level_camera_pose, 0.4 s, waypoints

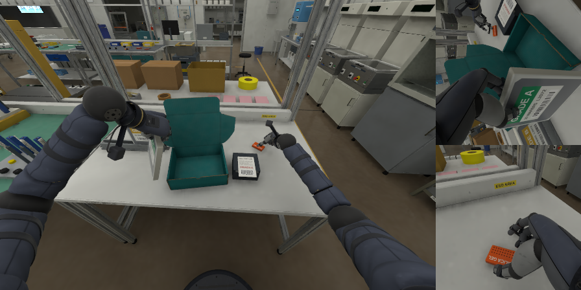R 251 539 611, -45 79 42, 65 -3 76, 43, tips 15 7 125, 15 87 126, 6 44 75, -10 40 66, -21 39 59. L -219 332 400, -41 76 51, -91 -29 -30, 14, tips 17 -30 124, 24 -59 125, 6 -59 125, -10 -43 56, -22 -42 51. Base. Camera 594, 0 68 73, 100 0 0
R563635403455579542565497576043t500500500i500500500m500500500r500500500l500500500 L445583350459576551409471470014t500500500i500500500m500500500r500500500l500500500 B500500500

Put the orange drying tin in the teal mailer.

Rr500500501 L478591361467578553409459505000t501469488i497516494m499511495
